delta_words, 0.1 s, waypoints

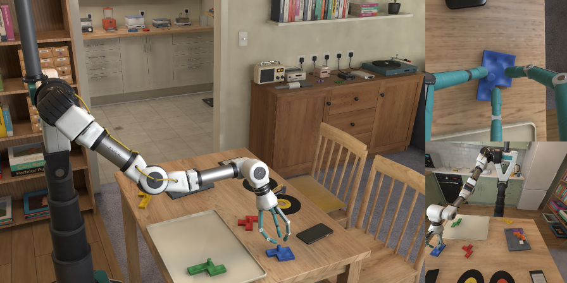R 255 979 1307, 35 93 -9, -12 -5 -99, 28, tips 0 -21 200, 17 10 200, -18 11 200. Base. Camera 1802, 0 41 91, 100 0 0

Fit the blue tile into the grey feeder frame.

R left 2 down 41 away 1 close 1t500500500i500501500m500500500 B500500500
